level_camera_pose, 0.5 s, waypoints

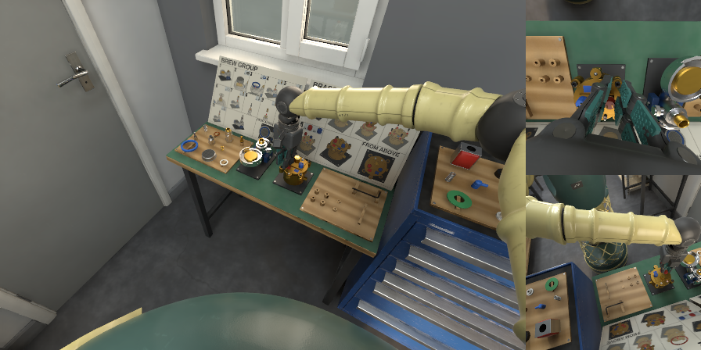R 78 620 634, 0 100 0, -69 0 73, 17. Camera 1472, 0 74 67, 100 0 0
R520655409500600500431500573017

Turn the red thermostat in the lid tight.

R519655414500600500531500595010
